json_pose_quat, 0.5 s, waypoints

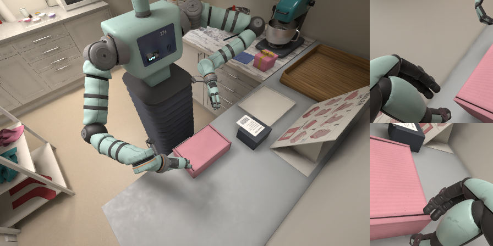R 461 -227 1021, -19 20 -96, 69 72 1, 31, tips 13 17 104, 18 60 105, 3 61 105. L 362 69 1068, 45 -23 -86, -77 39 -50, 24, tips 13 -21 104, 18 -58 106, 4 -58 105. Base. Camera 721 -365 1676, -50 35 -79, 65 76 -7
{"right": {"position": [0.461, -0.227, 1.021], "rotation": [0.129, -0.369, -0.919, -0.057], "gripper": 0.031, "thumb": [0.013, 0.017, 0.104], "index": [0.018, 0.060, 0.105], "middle": [0.003, 0.061, 0.105]}, "left": {"position": [0.362, 0.069, 1.068], "rotation": [0.136, -0.503, 0.824, -0.223], "gripper": 0.024, "thumb": [0.013, -0.021, 0.104], "index": [0.018, -0.058, 0.106], "middle": [0.004, -0.058, 0.105]}, "base": [0.000, 0.000, 0.000]}

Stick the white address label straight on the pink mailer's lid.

{"right": {"position": [0.451, -0.215, 1.027], "rotation": [0.018, -0.275, -0.961, 0.036], "gripper": 0.023, "thumb": [0.013, 0.021, 0.104], "index": [0.018, 0.057, 0.105], "middle": [0.003, 0.058, 0.105]}, "left": {"position": [0.363, 0.071, 1.068], "rotation": [0.134, -0.502, 0.825, -0.223], "thumb": [0.013, -0.021, 0.105], "middle": [0.004, -0.059, 0.104]}}
